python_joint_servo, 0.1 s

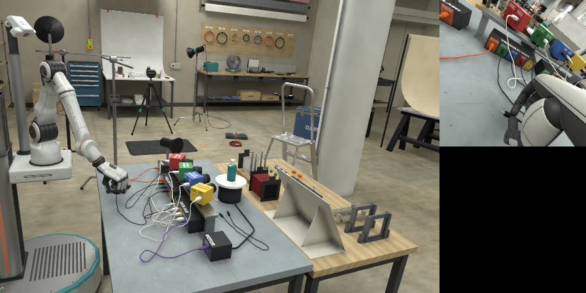R joints 57 16 134 85 26 -132, 399 -332 29, 0 0 -100, 96 -29 0, 0, tips 24 54 153, 26 79 156, 9 64 90, -14 61 80, -31 60 73. Torso joints 509. Base. Camera 238 -1934 836, 39 87 -31, 92 -38 8
arm.servo_j([0.989, 0.285, 2.340, 1.481, 0.451, -2.296])
arm.gripper.move(0.000)
arm.move_thumb(0.024, 0.054, 0.153)
arm.move_index(0.026, 0.079, 0.156)
arm.move_middle(0.009, 0.064, 0.090)
arm.move_ring(-0.014, 0.061, 0.080)
arm.move_little(-0.031, 0.060, 0.073)
torso.move(0.509)
base.move(0.000, 0.000, 0.000)

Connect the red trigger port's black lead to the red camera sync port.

arm.servo_j([0.989, 0.287, 2.338, 1.479, 0.452, -2.295])
arm.move_thumb(0.028, 0.077, 0.140)
arm.move_index(0.031, 0.056, 0.141)
arm.move_ring(-0.014, 0.060, 0.080)
arm.move_little(-0.031, 0.059, 0.073)
base.move(0.002, -0.005, 0.000)
